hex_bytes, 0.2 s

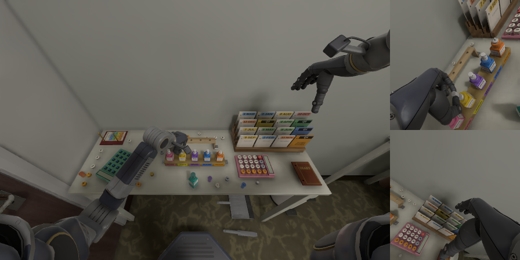R 342 260 371, 0 100 0, 0 0 100, 96, tips 15 -12 123, 21 106 124, 4 106 125, -13 107 122, -28 104 102. L -66 581 391, -1 100 -1, -45 -1 -89, 2, tips 18 -33 106, 19 -57 108, 6 -44 71, -9 -40 63, -21 -39 57. Base. Head 0 48. Camera 694, 0 74 67, 100 0 0

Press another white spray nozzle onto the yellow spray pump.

8058017FF8008008000008008008008008008008008008008008008008008008008047F78097FF7FDC48FFD8008008008008008008017FF7DE8018007EA80A7F27EC800800800800800
